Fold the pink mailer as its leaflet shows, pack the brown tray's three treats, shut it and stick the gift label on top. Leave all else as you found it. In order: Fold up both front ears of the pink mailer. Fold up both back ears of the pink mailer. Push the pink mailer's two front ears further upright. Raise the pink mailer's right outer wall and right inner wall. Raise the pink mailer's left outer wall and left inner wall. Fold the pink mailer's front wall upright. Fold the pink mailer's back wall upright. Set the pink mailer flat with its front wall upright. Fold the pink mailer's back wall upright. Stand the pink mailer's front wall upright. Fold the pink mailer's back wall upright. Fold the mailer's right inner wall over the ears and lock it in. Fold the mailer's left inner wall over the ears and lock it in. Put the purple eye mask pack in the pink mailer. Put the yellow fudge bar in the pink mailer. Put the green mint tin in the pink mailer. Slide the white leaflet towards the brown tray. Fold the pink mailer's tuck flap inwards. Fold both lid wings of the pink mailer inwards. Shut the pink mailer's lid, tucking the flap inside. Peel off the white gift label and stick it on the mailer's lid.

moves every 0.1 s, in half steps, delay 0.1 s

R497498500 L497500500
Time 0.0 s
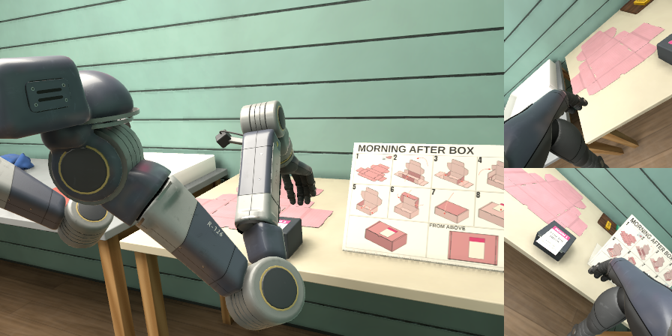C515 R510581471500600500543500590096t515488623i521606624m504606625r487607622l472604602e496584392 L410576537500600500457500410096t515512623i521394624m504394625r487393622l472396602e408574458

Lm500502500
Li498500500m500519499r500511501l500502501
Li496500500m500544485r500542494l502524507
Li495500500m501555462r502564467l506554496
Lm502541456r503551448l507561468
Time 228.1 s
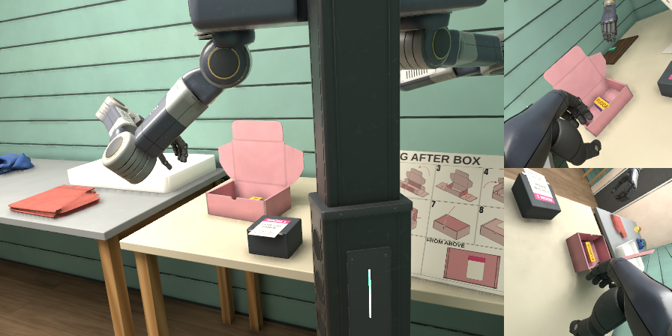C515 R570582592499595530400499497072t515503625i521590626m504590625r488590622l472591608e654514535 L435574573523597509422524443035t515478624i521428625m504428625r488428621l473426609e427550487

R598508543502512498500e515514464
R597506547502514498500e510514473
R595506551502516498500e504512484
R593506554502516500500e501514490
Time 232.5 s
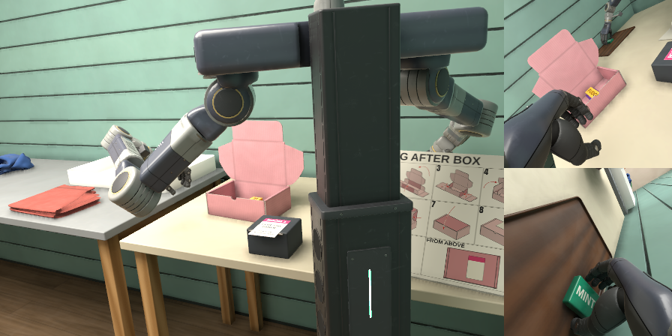C515 R642628632512594532407500537059t515509625i521585626m504582625r488584622l473582611e644554540 L435594573523597509422524443035t515478624i521428625m504428625r488428621l473426609e427570487

Rt500508500i500496500m500495500r500495500l500500499
Rt500498500i500495500m501500500r500496500l500498500
Rt500500499i500499500m500499500r500496500l500496500
Rt500504499i500497499m500497499
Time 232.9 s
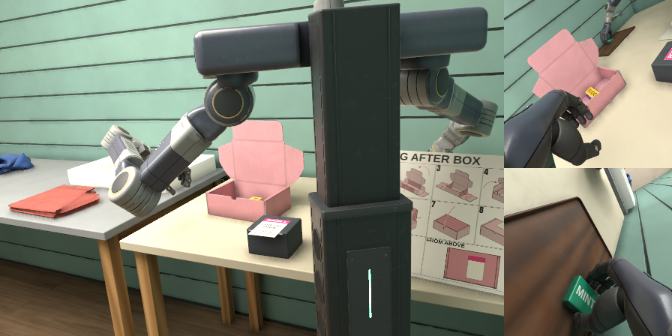C515 R642628632512594532407500537049t515514625i521578626m504578625r488576622l473578609e644554540 L435594573523597509422524443035t515478624i521428625m504428625r488428621l473426609e427570487

Rt500512498i500494499m500495499r500500499l499500500
Ri500493499r500498500l500498500
Rt500511499m500494499r500497500l500497500
Ri500493499
Rt500511499
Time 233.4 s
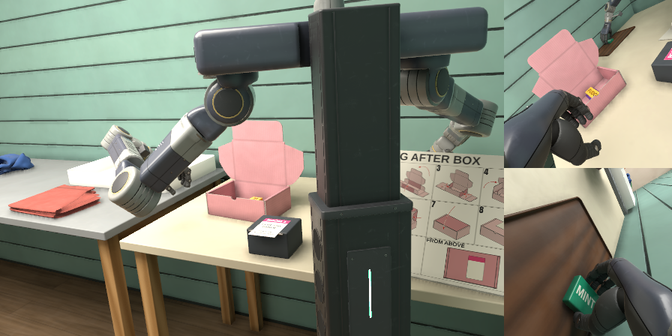C515 R642628632512594531407500537046t515516624i521577625m504576625r488572622l473574609e644554540 L435594573523597509422524443035t515478624i521428625m504428625r488428621l473426609e427570487

Rr500499500
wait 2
R500490498e500486504 L500490498e498490502
R500476498e500470504 L500474498e498476502
R500458498e502460502 L500458498e498462502
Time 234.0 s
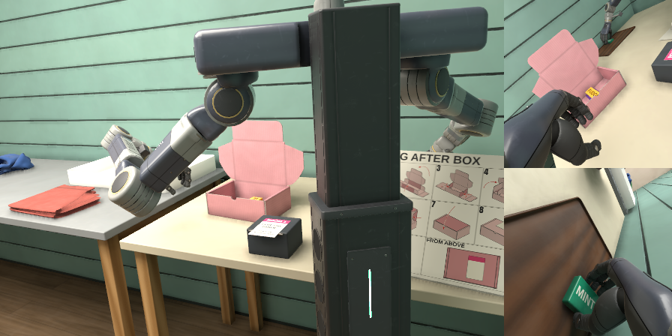C515 R642628632512594531407500537046t515515624i521576625m504576625r487571622l473573609e644553540 L435594573523597509422524443035t515478624i521428625m504428625r488428621l473426609e427570487

R500446498e504456498 L502448498e498456504
R500448498e502456500 L502452498e498458504
R500458498e498460502 L500460498e500460502
R500464498e496464502 L500464498e500462502
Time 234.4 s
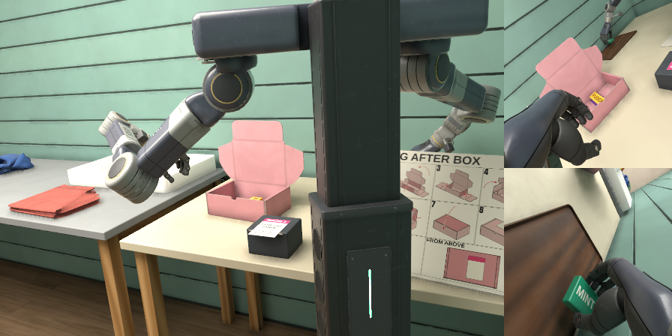C515 R642618632512594532407500537046t515515624i521576625m504576625r487571622l473573609e645544539 L436584573523597509422524443035t515478624i521428625m504428625r488428621l473426609e426561487

R500462498e496464502 L500464498e500462502
R500464498e496462502 L500466498e502462502
R500472498e493466507 L500474496e504464502
Re491482507 Le504480502
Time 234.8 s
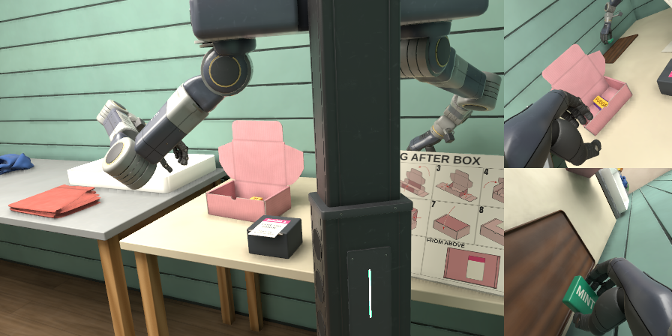C515 R642610632512594531407500537046t515515624i521576625m504576625r487571622l473573609e645535540 L435576573523597509422524443035t515478624i521428625m504428625r488428621l473426609e426553487

L500498498
hold
R500496498
hold
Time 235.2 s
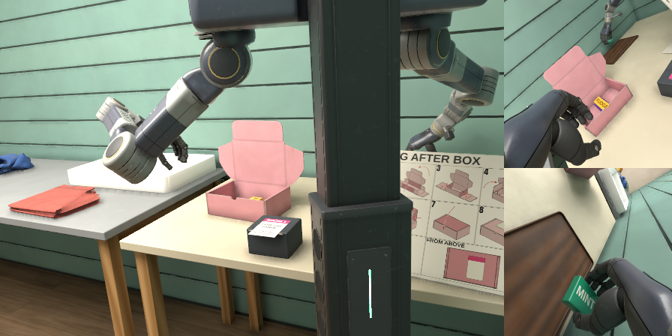C515 R642609633512594531407500537046t515515624i521576625m504576625r487571622l473573609e644533540 L435575573523597509422524443035t515478624i521428625m504428625r488428621l473426609e427550487

R493494491500498500500
R467482467500486500500
R440470441502474500500
R429462428502468500500
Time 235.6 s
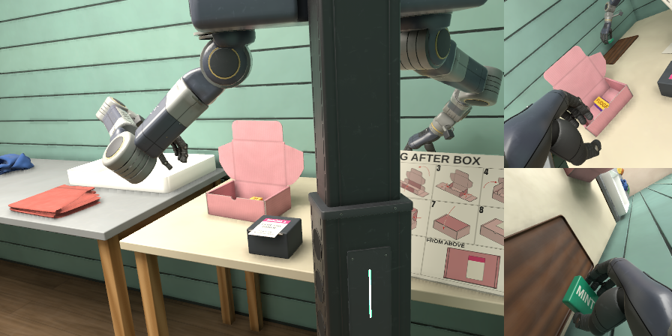C515 R637606628510594532405500530046t515515624i521576625m504576625r487571622l473573609e649533533 L435574573523597509422524443035t515478624i521428625m504428625r488428621l473426609e427550487

R425462427500468500500e534484453
R425464429500468500500e529476463
R425466431500468500500
R424468435498470500500
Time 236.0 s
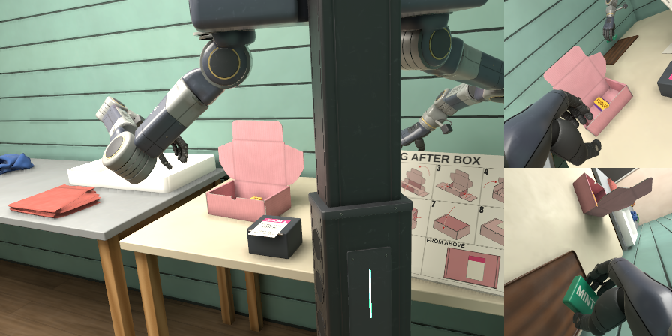C515 R621598613503594535400500506046t515515624i521576625m504576625r487571622l473573609e656529523 L435574573523597509422524443035t515478624i521428625m504428625r488428621l473426609e427550487

R422468437498474500500
R418470439500478500500e511484487
R416472442500482502500e508482495
R411476448498486502500e502488504
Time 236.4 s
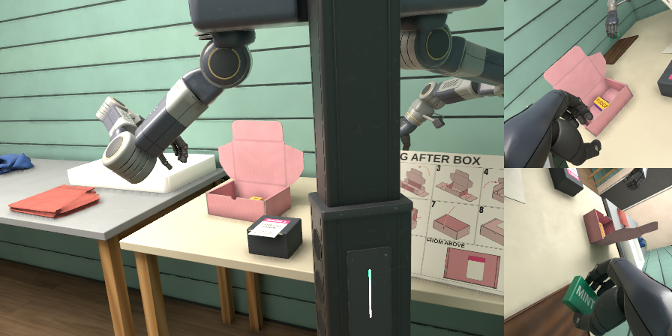C515 R605593601497594535401501490046t515515624i521576625m504576625r487571622l473573609e658527519 L435574573523597509422524443035t515478624i521428625m504428625r488428621l473426609e427550487

R407478454500490500500e499488514
R404480459500494500500i500495500m501495499r500499500e496486524
R402482461e491486533
R400484463e486484543
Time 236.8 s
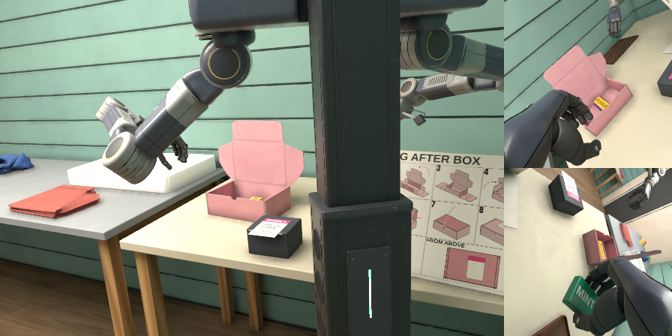C515 R585588591495594534402501482046t515515624i521576625m504576625r487571622l473573609e658524522 L435575573523597509422524443035t515478624i521428625m504428625r488428621l473426609e427550487

R400488465500502502500t499512498r500498499e481480554
R401486467
R401486467500504500500
R401486467500504500500
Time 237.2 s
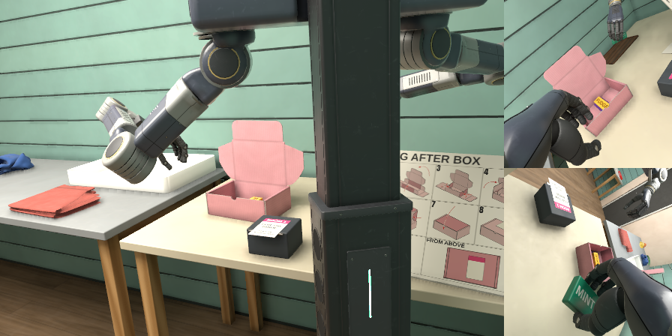C515 R563585584494594534402501482046t515515624i521576626m504576625r487571622l473573609e654519533 L435575573523597509422524443035t515478624i521428625m504428625r488428621l473426609e427550487

R401486467500504502500
R401488469500504502500 L502498498
R399490473500506502500
R396496484500512500500e414532564
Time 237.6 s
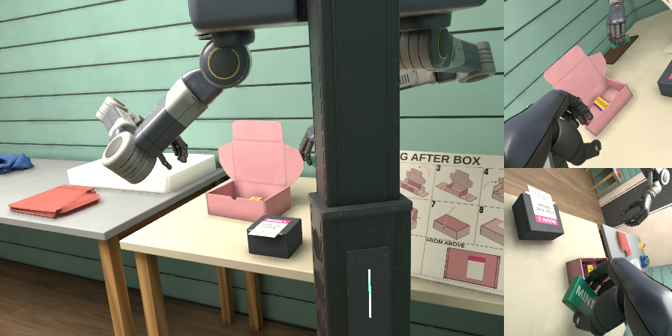C515 R541583577495594534401501485046t515515624i521576626m504576625r487571622l473573609e643519549 L435574573523597509422524443035t515478624i521428625m504428625r488428621l473426609e427550487

R397502498500518500500
R401510515500524502500
R407518533500528502500
R416526550502532502500
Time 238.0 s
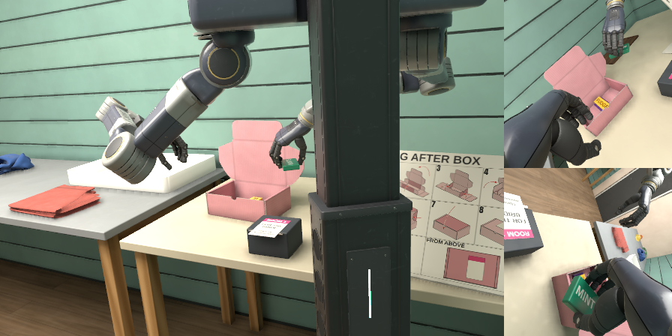C515 R516584578500594534400501500046t515515624i521576626m504576625r487571622l473573609e616530562 L435574573523597509422524443035t515478624i521428625m504428625r488428621l473426609e427550487

R425532561502536500500e405532515
R436536568500536500500e409522511
R442538572502536502500e412518504
R445538573502538502500e409514498
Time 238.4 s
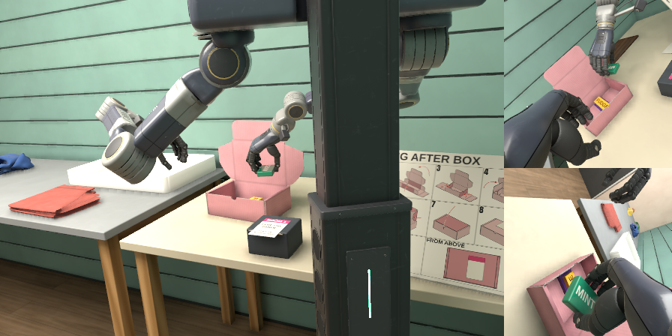C515 R501590590509594533403501522046t515515624i521576626m504576625r487571622l473573609e600535565 L435574573523597509422524443035t515478624i521428625m504428625r488428621l473426609e427550487

R447536575502538502500e403508495
R447536577502538502500e395500492
R450534569502534502500
R472518541502520502500t500512499i499495499
